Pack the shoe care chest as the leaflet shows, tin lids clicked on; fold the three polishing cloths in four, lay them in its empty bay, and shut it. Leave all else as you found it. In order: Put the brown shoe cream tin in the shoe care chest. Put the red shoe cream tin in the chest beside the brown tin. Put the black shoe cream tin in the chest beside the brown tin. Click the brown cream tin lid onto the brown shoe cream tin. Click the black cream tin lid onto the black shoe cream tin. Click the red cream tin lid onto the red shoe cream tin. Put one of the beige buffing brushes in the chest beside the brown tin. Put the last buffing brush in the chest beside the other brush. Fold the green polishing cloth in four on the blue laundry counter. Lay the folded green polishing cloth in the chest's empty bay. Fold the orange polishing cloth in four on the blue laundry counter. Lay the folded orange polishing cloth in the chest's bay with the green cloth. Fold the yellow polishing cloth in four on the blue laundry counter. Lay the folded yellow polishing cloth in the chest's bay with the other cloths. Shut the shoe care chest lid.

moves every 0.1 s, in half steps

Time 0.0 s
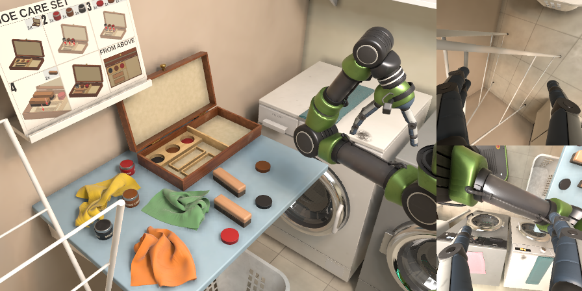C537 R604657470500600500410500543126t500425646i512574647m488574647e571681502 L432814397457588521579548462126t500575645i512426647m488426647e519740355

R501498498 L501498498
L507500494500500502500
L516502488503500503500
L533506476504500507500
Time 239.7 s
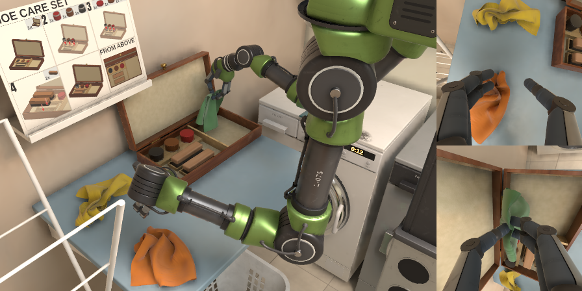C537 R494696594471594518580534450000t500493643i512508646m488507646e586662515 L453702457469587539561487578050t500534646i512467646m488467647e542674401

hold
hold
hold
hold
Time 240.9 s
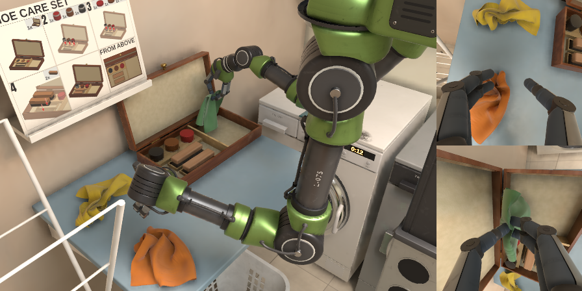C537 R494697595471594518579534449000t500493643i512508646m488507646e586662516 L453702457469587539561487578050t500534646i512467646m488467647e542674401

R497510505500502500500
R497510505
R497510505500502500500
R497510505500502500500
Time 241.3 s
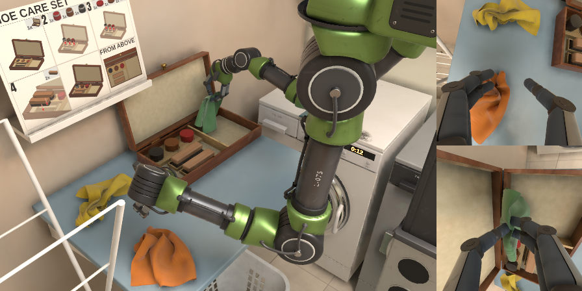C537 R493699596472594518579534449000t500493643i512508646m488507646e585661516 L453702457469587539561487578050t500534646i512467646m488467647e542674401

R495510505
R495510505500502500500
R497510505500502500500
R497510505
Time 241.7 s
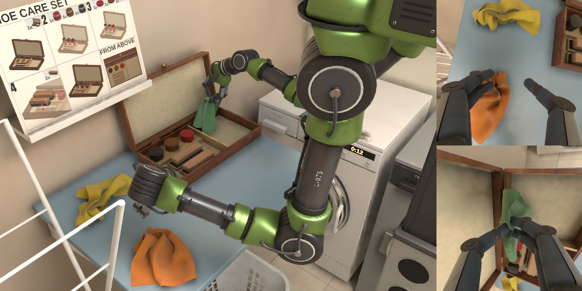C537 R492701597472594519578534448000t500493643i512508646m488507646e584660517 L453702457469587539561487578050t500534646i512467646m488467647e542674401

R497510505500502500500
R497510505
R499512502500502500500
R499512502
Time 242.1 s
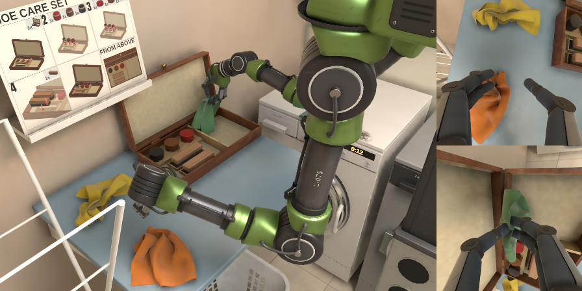C537 R491703598472594519578534447000t500493643i512508646m488507646e583660518 L453702457469587539561487578050t500534646i512467646m488467647e542674401

R500514502500502502500
R500512502500502502500
R504510499
R507510494
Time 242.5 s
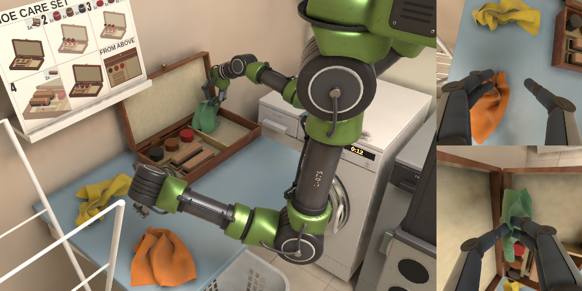C537 R491705598472594519577534446000t500493643i512508646m488507646e583660518 L453702457469587539561487578050t500534646i512467646m488467647e542674401

R508508492
R510508491
R510508491502502501500
R510510491
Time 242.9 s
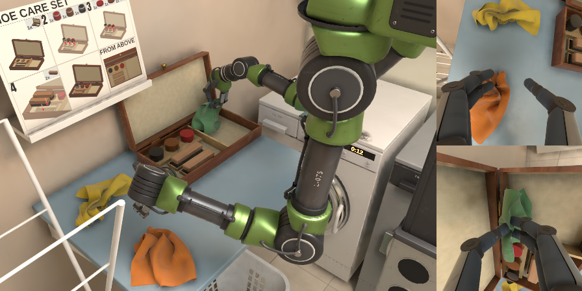C537 R492707597472594519577534446000t500493643i512508646m488507646e584661517 L453702457469587539561487578050t500534646i512467646m488467647e542674401

R510508491
R510506491
R510506491
R512508489
